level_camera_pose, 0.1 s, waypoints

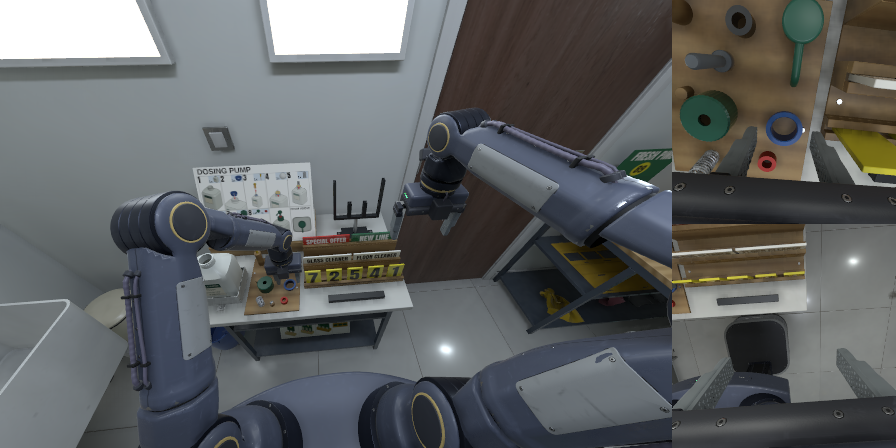R 191 373 347, 0 100 0, 99 0 11, 110. L -168 697 415, 0 100 0, 99 0 11, 56. Base. Camera 1553, 0 71 70, 100 0 0
R548593337500600500599500511110 L458674354500600500599500511056 B500500500

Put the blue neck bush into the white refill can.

L458680354500600500599500511056
